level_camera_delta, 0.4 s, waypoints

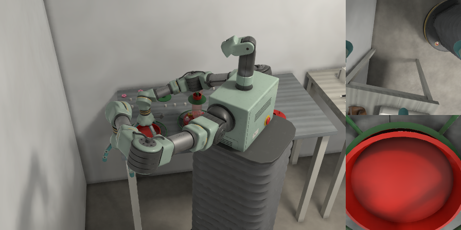R -169 1340 1576, 0 100 0, -38 0 -93, 142, tips 0 -101 135, 84 49 138, -83 48 139. L -208 1035 1062, 0 100 0, 59 0 81, 142, tips 0 82 147, 71 -41 147, -71 -41 147. Base. Camera 1352, -1 61 79, 100 2 0

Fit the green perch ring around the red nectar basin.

R501477501t500499499i502501499m499500500 L500500500500500500500 B500500500
